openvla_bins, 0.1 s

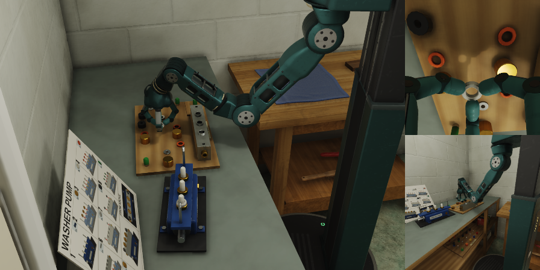R -145 -29 1561, 1 82 58, 88 27 -40, 21, tips 0 -19 136, 16 9 136, -16 9 135. Base. Camera 934, -2 -82 -57

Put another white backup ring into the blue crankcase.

132 129 110 128 124 124 11 128 128 128 129 129 129 127 128 129 128 128 128
